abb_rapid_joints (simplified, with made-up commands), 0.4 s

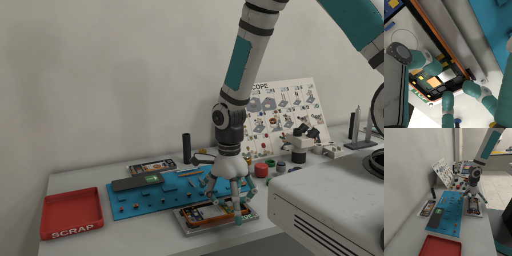R joints -11 35 124 0 22 106, 465 82 24, -2 0 -100, -10 -100 0, 39, tips 0 -26 133, 109 -35 133, 17 23 133, -17 23 133, -109 -35 133. Torso joints 662. Base. Camera -198 530 501, 85 -43 -31, -46 -88 -4
MoveAbsJ [-11.3,34.6,124.0,0.5,22.4,106.4], v10, fine, tool0;
g_MoveTo 39.1;
Set_thumb [0.0,-25.6,132.8];
Set_index [109.2,-35.3,132.5];
Set_middle [16.5,23.3,133.3];
Set_ring [-16.9,22.9,132.7];
Set_little [-108.7,-35.4,132.6];
Set_torso [662.5];
Set_base [0.0,0.0,0.0];

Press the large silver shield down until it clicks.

MoveAbsJ [-12.6,30.5,124.9,-10.6,27.3,118.8], v150, fine, tool0;
g_MoveTo 68.7;
Set_thumb [0.0,-43.4,145.4];
Set_index [112.2,-36.4,129.8];
Set_middle [25.4,35.6,145.3];
Set_ring [-26.0,35.7,146.0];
Set_little [-112.4,-36.7,129.9];
